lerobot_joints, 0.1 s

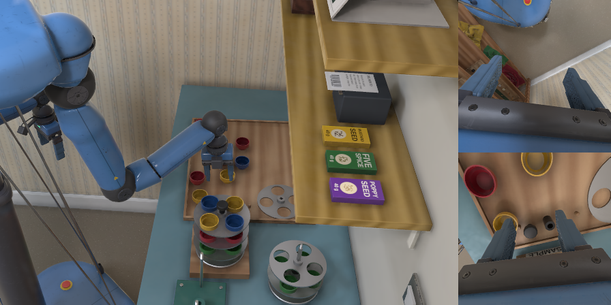R joints 12 7 108 1 -108 124, 484 -301 947, 12 -2 -99, 69 -72 10, 61. L joints -5 -43 139 0 -95 5, 181 207 906, 1 0 -100, 0 100 0, 94. Torso joints 761. Base. Camera -373 -1149 2085, 55 52 -65, 71 -70 5
{"right_j1.pos": 12.4, "right_j2.pos": 7.1, "right_j3.pos": 107.6, "right_j4.pos": 0.7, "right_j5.pos": -107.6, "right_j6.pos": 123.9, "right_grip.pos": 65, "left_j1.pos": -4.9, "left_j2.pos": -43.0, "left_j3.pos": 138.9, "left_j4.pos": 0.0, "left_j5.pos": -95.4, "left_j6.pos": 4.8, "left_grip.pos": 100, "t1.pos": 760.7, "forward.pos": 0.0, "left.pos": 0.0, "turn_left.pos": 0.0}

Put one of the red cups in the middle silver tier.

{"right_j1.pos": 5.2, "right_j2.pos": 7.2, "right_j3.pos": 104.4, "right_j4.pos": 0.4, "right_j5.pos": -107.6, "right_j6.pos": 124.0, "right_grip.pos": 65, "left_j1.pos": -4.8, "left_j2.pos": -43.1, "left_j3.pos": 138.9, "left_j4.pos": 0.0, "left_j5.pos": -95.4, "left_j6.pos": 4.7, "left_grip.pos": 100, "t1.pos": 760.6, "forward.pos": 0.0, "left.pos": 0.0, "turn_left.pos": 0.0}
